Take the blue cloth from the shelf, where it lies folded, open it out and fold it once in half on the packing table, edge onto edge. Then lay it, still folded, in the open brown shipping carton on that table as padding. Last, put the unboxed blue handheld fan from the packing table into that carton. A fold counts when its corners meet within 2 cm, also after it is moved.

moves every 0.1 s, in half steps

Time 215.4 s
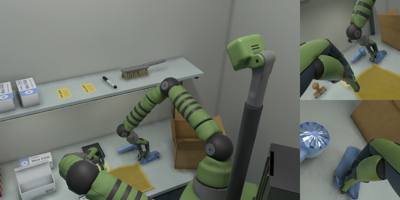C532 R491814593507598484587502549004t515523647i515551644m506534580e528687584 L444766525535590526494529405005t517474646i515440644m506467582e452671415

Ri500495500
Rt499505500i500495500
R501502498i500495500
Ri500495500
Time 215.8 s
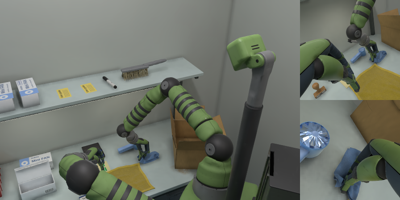C532 R491814593507598484587502549001t515524647i515546644m506534580e528687584 L444766525535590526494529405005t517474646i515440644m506467582e452671415

Ri500494500
R501500498
hold
Rt500504500i501496498
Rt500508500i502492496m501499497
Rt500512500i502489495m501500496
hold
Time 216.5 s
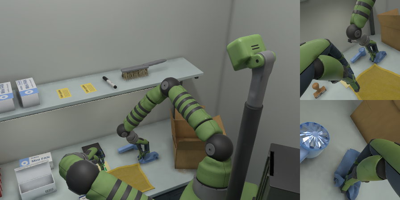C532 R491814593507598484587502549000t515525647i515542644m506534578e528687584 L444766525535590526494529405005t517474646i515440644m506467582e452671415

Rm500500496
Ri502490495
hold
Rm501500496
hold
R502502497
Rm500500496
R501500498
hold
Rm501500496
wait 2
R506484499m500500496
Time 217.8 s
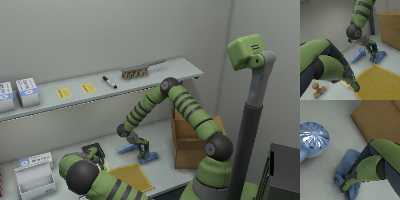C532 R491814593507598484587502549000t516525647i516542644m506535575e528687584 L444766525535590526494529405005t517474646i515440644m506467582e452671415

R509472502
R515458504
R515452504t500508500i501493497m501500496
R515452504t499505500i500495498
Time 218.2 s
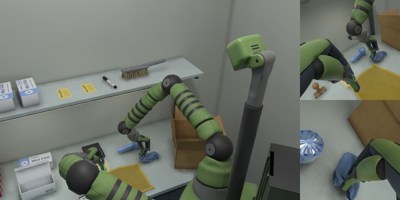C532 R493809594507599484587502549000t516525647i516542644m506535574e531682583 L444766525535590526494529405005t517474646i515440644m506467582e452671415

R512456504
R509470502
hold
Rm500499497
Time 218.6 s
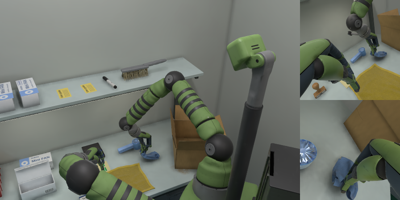C532 R495804594507598484587502549000t516525647i515542644m506535574e533678583 L444766525535590526494529405005t517474646i515440644m506467582e452671415

hold
Rm500499498
Lt499504498
R505490496500496503500
R514476495499490504500e522478501
R522458491498484509500e540458500
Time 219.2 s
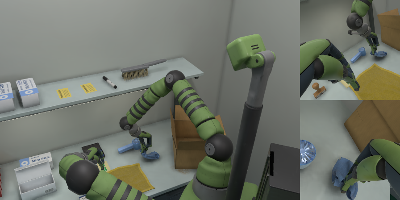C532 R495802594506599484586503551000t516525647i515542644m506535574e534676583 L444766525535590526494529405003t517471646i515440644m506467582e452671415

R530448487496478512500e552440494
R531440486495476514500e557430487
R534438485495474514500e556430482
R532440484495474514500t499507500i501494497m501500497e560432480 Lt498507499
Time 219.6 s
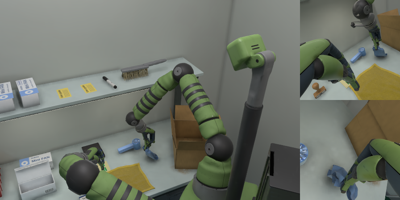C532 R500793592501598482578510562000t516525647i515542644m506535574e544665581 L444766525535590526494529405003t517471646i515440644m506467582e452671415

R532444487493472512500t499506500i501495498
R526448485493470510500
R522458487491468508500
R516468485491466506500 Lt499504499
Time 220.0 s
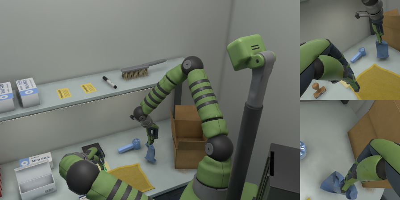C532 R504785590498598478565518574000t516525647i515542645m507535574e553654577 L444766525535590526494529405005t517474646i515440644m506467582e452671415

R514476485489464504500i501495497m500500498
R509478484490462503500
R511480486490462503500
R509480484490462503500t499505500
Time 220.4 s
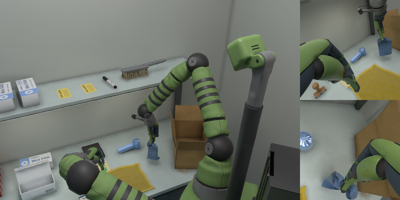C532 R506781588502596472547524585000t516525647i515542644m506535574e558649574 L444766525535590526494529405005t517474646i515440644m506467582e452671415

R509480484489464504500
R509480484489462504500
R509480484490462503500e529484492
R509480484490462503500
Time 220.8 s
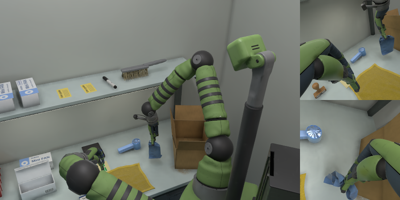C532 R508778585507594467526530592000t516525647i515542644m506535574e563646572 L444766525535590526494529405005t517474646i515440644m506467582e452671415

R508480486490464503500
R508482486490466503500
R507486488490472503500
R504490491494480501500
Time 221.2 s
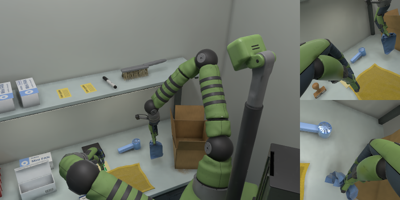C532 R509775583512592464507536593000t516525647i515542644m506535574e567643570 L444766525535590526494529405005t517474646i515440644m506467582e452671415

R504494495497490500500
hold
hold
hold
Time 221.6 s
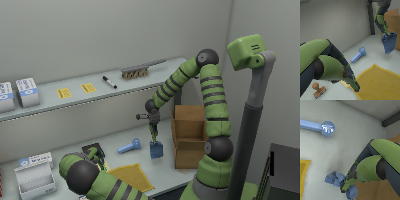C532 R510774582514592463502537593000t516525647i515542644m506535574e568643570 L444766525535590526494529405005t517474646i515440644m506467582e452671415

hold
hold
hold
hold
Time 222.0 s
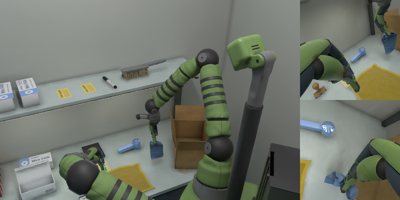C532 R510774582514592463503537593000t516525647i515542644m506535574e568643570 L444766525535590526494529405005t517474646i515440644m506467582e452671415

hold
hold
hold
hold
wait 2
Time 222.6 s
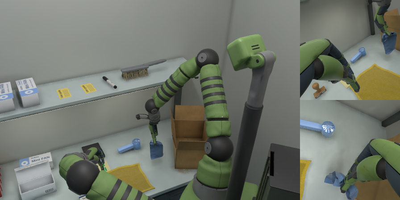C532 R510774582514592463503537593000t516525647i515542644m506535574e568643570 L444766525535590526494529405005t517474646i515440644m506467582e452671415

hold
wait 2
R502516501
R500536507
R499556514
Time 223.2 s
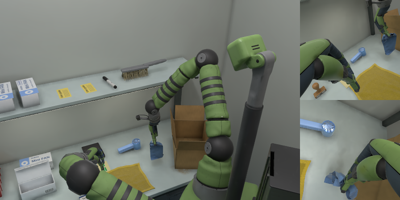C532 R510777583514592463503537593000t516525647i515542644m506535574e567644571 L444766525535590526494529405005t517474646i515440644m506467582e452671415

R498562523499498502500
R499560534500498503500 Lt499504498
R499554544502498504500e493548540
R499548552504496505500
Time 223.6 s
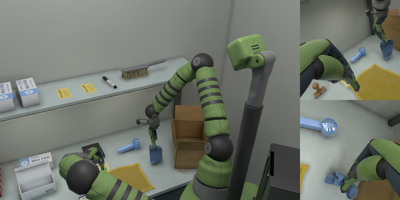C532 R509788589513592463501537593000t516525647i515542644m506535574e564652578 L444766525534590526494529405004t517472646i515440644m506467582e452671415

R499546554
R499546554504496505500
R499546552504496505500
R500544550504496505500 Lt498507499
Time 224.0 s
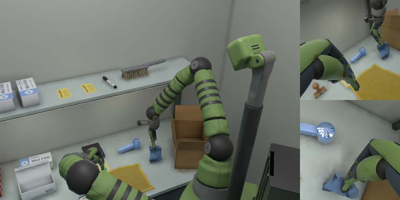C532 R509796598512593465498536593000t516525647i515542644m506535574e563660583 L444766525534590526494529405003t517471646i515440644m506467582e452671415

R500542547504496505500
R500542547504496505500
R499542544505498506500
R499544544506498505500
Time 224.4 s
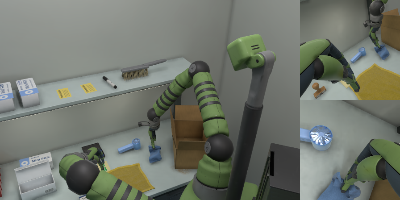C532 R508804607510594466495534594000t516525647i515542644m506535574e562666587 L444766525534590526494529405005t517474646i515440644m506467582e452671415

R499542544506498505500e499546524
R500538540505496504500
R502534534
R499520522502498504500
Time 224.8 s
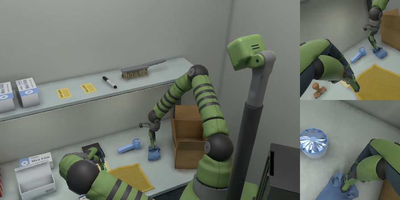C532 R508811614509595469493532595000t516525647i515542644m506535574e562673591 L444766525534590526494529405005t517474646i515440644m506467582e452671415

hold
hold
hold
hold
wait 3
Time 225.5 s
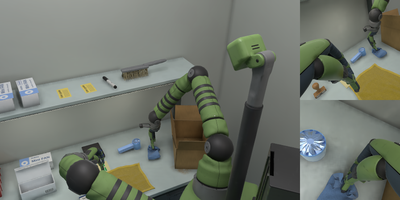C532 R508813616507595469492531595000t516525647i515542644m506535574e562675592 L444766525535590526494529405005t517474646i515440644m506467582e452671415

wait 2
L513506512503500500500t499497498i500505499
L528516529504500498500t499495498i500506500
L549530554507500498500t499495498i500506500
L563538572508498496500t499495498i500505500
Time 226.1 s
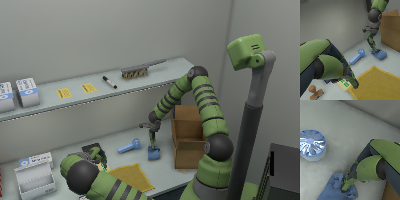C532 R508813616507595469492531595000t516525647i515542644m506535574e562675592 L447768530535589527494531405000t517465646i515445644m506466582e452674418

L575546583511498496500t498497498i500506499e485574544
L580548590512498494500i500506499e485586546
L582550591514498495500i500506500e487596548
L581548593514500495500i500506500e495596554
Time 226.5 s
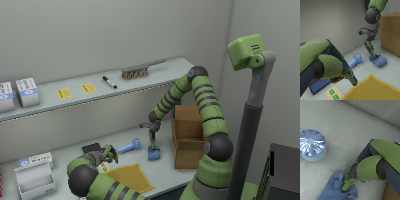C532 R508813616507595469492531595000t516525647i515542644m506535574e562675592 L460777546538586533496537407000t517460645i515448645m506466583e450687426

L582548591514500495500i500507499e499602554
L582550591514498495500t499500499i501505498m500500499
L582550591514498495500t499501499i501504498
L581550593514498495500
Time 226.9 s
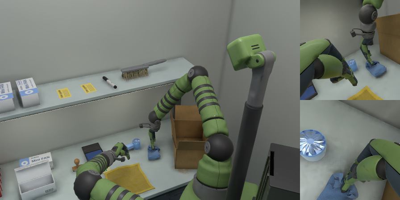C532 R508813616507595469492531595000t516525647i515542644m506535574e562674592 L474785562540583539498544410000t517461645i515449645m506466582e450704436

L582550594514498495500t499499499i500505498m500500498
L581550593514498495500m500500497e543612567
L579548589512498494500t499500498e551606565
L573544582512498494500e556600562
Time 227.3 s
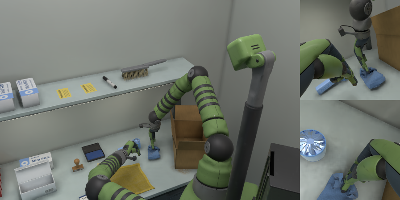C532 R508813616507595469492531595000t516525647i515542644m506535574e562674592 L488794579543578545499550414000t517460645i515449645m506466581e457722447

L561536568511498496500t499501498i500504498m500500497
L546528549t499502498i500503498m500500498
L527514528t499503498
Li501504499m500501500
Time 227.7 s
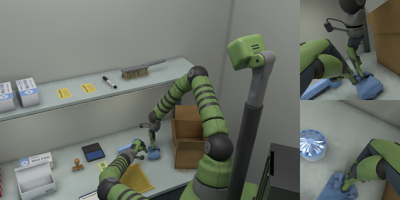C532 R508813616507595469492531595000t516525647i515542644m506535574e562674592 L497799589544575549501554416000t517459645i514448645m506465580e465732455

Lt499503498
Lt499504498m499501499
L500498497t499505498i500504499m499500499
Li500503499m499500500
Lt499506498
hold
Lm499501501
Li501503499
hold
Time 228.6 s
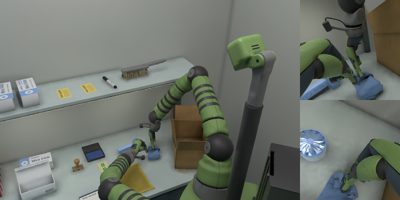C532 R508813616507595469492531595000t516525647i515542644m506535574e562674592 L497799590544575549501554416000t517458645i515447646m505466582e465733455

Lm499500500
Li501504499
Lm499500499
Lm499500499
Li501504498
Lt499507497m499500500
hold
Lt499506497i501505498m499500499
Lm499500498
Lm499500497
hold
Li500506498m499500498
R501498498 L508500503m499500498
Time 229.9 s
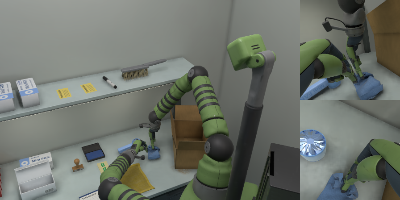C532 R508813616507595469492531595000t516525647i515542644m506535574e562674592 L497799590544575549501554416000t519456644i518446646m503465579e465733455

R501500498494500498500 L527510518502500501500t498509497m499500498
R502500501488500499500 L547522530502500504500m499500498
R502500501486500499500 L563534539504500505500i499505499m499500498
R502498501486500499500 L560540540m499500498
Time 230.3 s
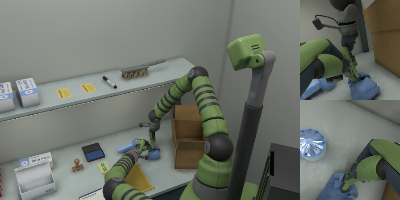C532 R508813616508593464493536593000t516525647i515542644m506535574e563676592 L503803594543576550500555416000t519455644i518445646m502465576e470736460

L548546529502500504500m499500498
L531544516t498511498i500505499m498500500
L518538503m498501502
L512530494t498511497i501504498
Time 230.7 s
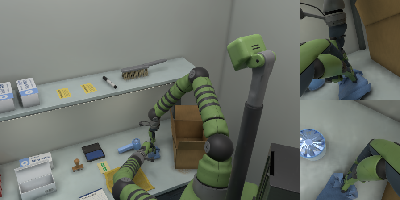C532 R508813616509591461492540591000t516525647i515542644m506535574e564677593 L509811599541576550499555417000t519456644i518445647m501466575e478743464

L509518484t498503497i500508497m500500501
L508508473t497502497i499509496m502499498
L506500465t497502498m503500497
L503496460t498502499i499511497m503500497
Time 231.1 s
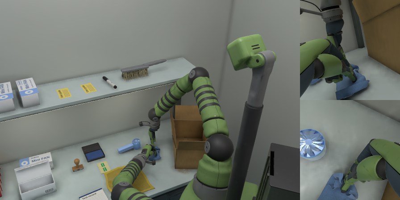C532 R508813616509591461493540591000t516525647i515542644m506535574e564677593 L511813595541576550499555417000t518454644i517444646m502466574e475746461

L507498458t498501499i499511496m502499497
L508496456i499512496m502499498
L509496457t498499499i500511496
L504492458m501500499
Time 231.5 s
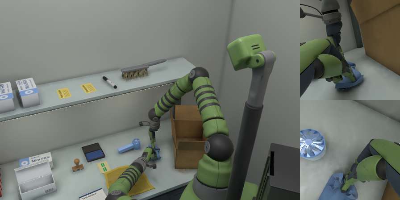C532 R508813616509591461493540591000t516525647i515542644m506535574e564677593 L511813588541576550499556417000t517456644i515446646m505465571e470750453

L491486458i501511496
L477474460t499498499
L463454465m501500500
L460448473
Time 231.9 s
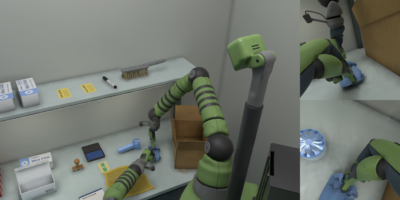C532 R508813616509591461493540591000t516525647i515542644m506535574e564677593 L508809582541576551499556417000t517456644i515446646m506465571e464750446

L470460483t499497500i501511496
Lt498504500i500508497
Li500507498m500500502
Lt499503500m500500503
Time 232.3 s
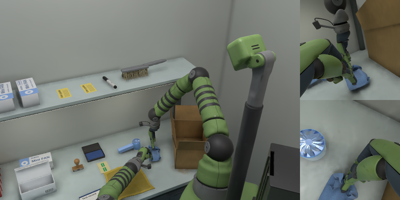C532 R508813616509591461493540591000t516525647i515542644m506535574e564677593 L505805580541576550499555417000t516459645i515448645m506466572e460745444

L501496498m500500504
Lm500500504
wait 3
Lt499501499m500499501
hold
hold
Lt499503499i501504498m500499502
hold
Lm500499503
Lt499502499i500505498m500500502
Lm500499500
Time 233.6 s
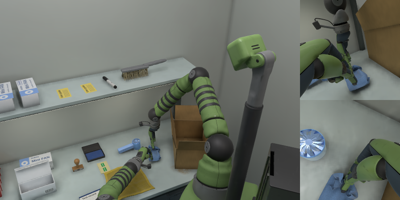C532 R508813616509591461493540591000t516525647i515542644m506535574e564677593 L505805580541576550499555417000t517459645i515448646m506466575e460745444

Lt499503499
Li500505499
hold
Lt499504499i501504499
Lt499505499i501503499m500500502
Li500503499
Lm500500503
hold
hold
hold
Li501503499
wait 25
Lt499506499
hold
hold
Lt499505499
hold
Lm501499500
hold
hold
hold
hold
hold
hold
hold
hold
hold
hold
L515498524500500503500
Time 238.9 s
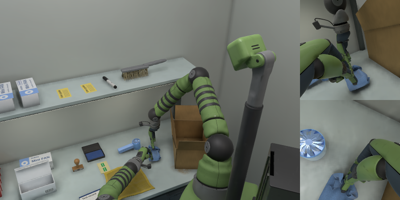C532 R508813616509591461493540591000t516525647i515542644m506535574e564677593 L505805580541576550499555417000t518459645i515447646m507467577e460745444

L530498550498500506500
L548498576498502509500
L552498584499502512500
L549498574498500509500
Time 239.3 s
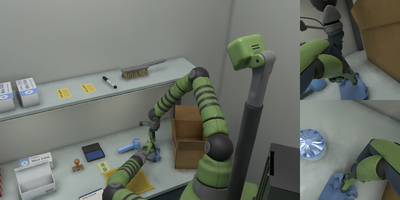C532 R508813616509591461493540591000t516525647i515542644m506535574e564677593 L512805593538578549496554416000t518459645i515447646m507467577e468741456

L539504554500500507500
L527518530
L519532514
L515538504
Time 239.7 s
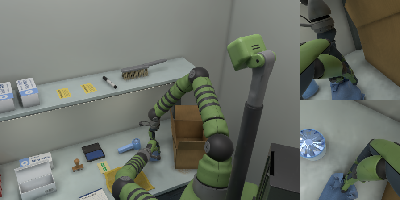C532 R508813616509591461493540591000t516525647i515542644m506535574e564677593 L516808599536579549494554416000t518459645i515447646m507467577e477741465

L514536498
L511524488499500502500
L510510480496500502500t498497498i500507497m500500498
L507502470493502502500m500500496
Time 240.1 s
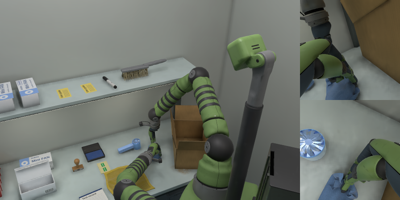C532 R508813616509591461493540591000t516525647i515542644m506535574e564677593 L518813597536580548494553415000t517458645i515447646m507467576e478744464

L507498463490502503500t498497499i501508497
L507498460488502503500t498498499m500500496
L510498460488504503500t498497499i501509497
L511496461488504503500
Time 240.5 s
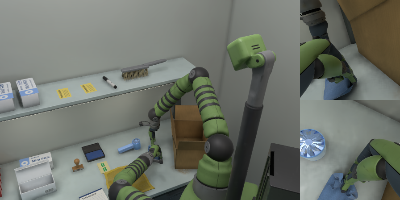C532 R508813616509591461493540591000t516525647i515542644m506535574e564677593 L519813591535584542492547412000t517457644i515447646m507467574e474742461

L509496462489504502500m500499497
L497490460i502510496
L481482461498500496500t499504500i501506498m500499498
L461468466503498490500t499505500i501505498m500500501
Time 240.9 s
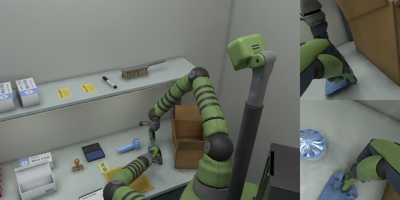C532 R508813616509591461493540591000t516525647i515542644m506535574e564677593 L518811584536585538491544411000t517458645i515447646m507466574e469739458

L439458472509496482500i500505498m500500503e458482459
L413462483517498478500i500505498m500500503e465482464
L396474492524500475500t498501499i500506498e480492480
L390486503525502476500m500499500e498500499
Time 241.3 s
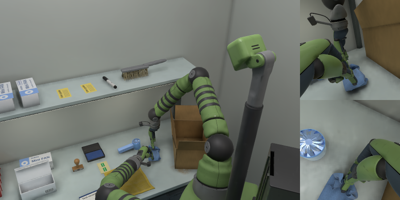C532 R508813616509591461493540591000t516525647i515542644m506535574e564677593 L503806583546575547499553415000t517459645i514448645m507467576e463737451

L398490509523502480500t499502499i501505498
L432494507517502488500i501504499
Lt499504500m500500501
L491496498t498503499
